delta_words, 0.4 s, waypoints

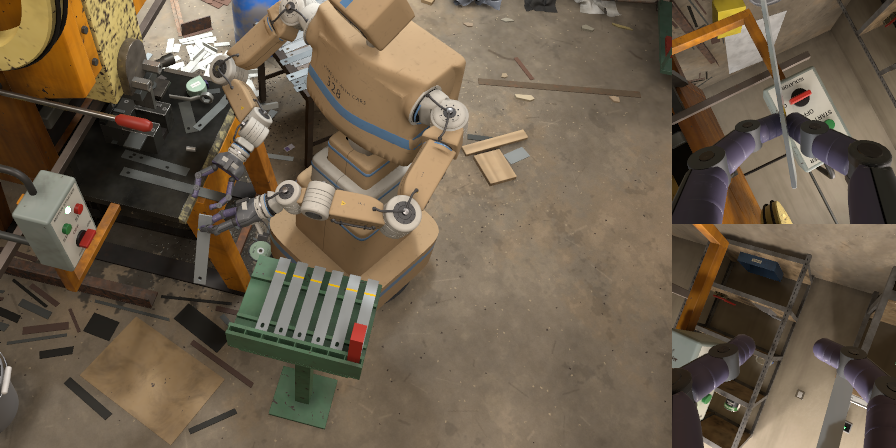R -291 1552 1120, -56 42 -72, 83 33 -45, 41, tips 0 -29 146, 0 29 147. L -252 1405 930, -90 41 -11, -9 -43 -90, 0, tips 0 7 145, 0 -5 146. Base. Camera 1655, 4 83 56, 100 -5 0

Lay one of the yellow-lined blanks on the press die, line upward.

R right 0 open 1t500500500i500500500 L left 24 up 4 away 31 tipaway 22 ccw 14 tipleft 1t500474483i500539471
